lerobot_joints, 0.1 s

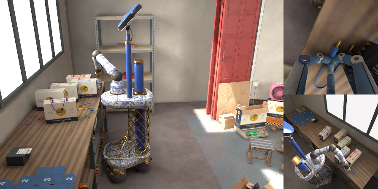R joints 41 52 -30 96 49 42 -101, 324 -435 2, 15 1 -99, 99 3 15, 2, tips 0 -9 134, 8 5 135, -7 4 135. Torso joints 572. Base. Camera -38 2438 1039, -6 -93 -36, -100 6 -1
{"j1.pos": 40.9, "j2.pos": 52.3, "j3.pos": -30.0, "j4.pos": 96.5, "j5.pos": 49.2, "j6.pos": 42.4, "j7.pos": -100.5, "grip.pos": 1, "thumb_x.pos": 0.0, "thumb_y.pos": -8.9, "thumb_z.pos": 133.7, "index_x.pos": 7.9, "index_y.pos": 5.1, "index_z.pos": 134.6, "middle_x.pos": -7.0, "middle_y.pos": 4.2, "middle_z.pos": 134.7, "t1.pos": 572.0, "forward.pos": 0.0, "left.pos": 0.0, "turn_left.pos": 0.0}

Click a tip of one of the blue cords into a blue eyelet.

{"j1.pos": 41.0, "j2.pos": 52.5, "j3.pos": -29.8, "j4.pos": 96.4, "j5.pos": 49.3, "j6.pos": 42.3, "j7.pos": -100.6, "grip.pos": 0, "thumb_x.pos": 0.0, "thumb_y.pos": -4.6, "thumb_z.pos": 130.5, "index_x.pos": 1.5, "index_y.pos": 1.0, "index_z.pos": 129.0, "middle_x.pos": -0.6, "middle_y.pos": 0.1, "middle_z.pos": 129.1, "t1.pos": 571.8, "forward.pos": 0.1, "left.pos": -0.1, "turn_left.pos": 0.0}
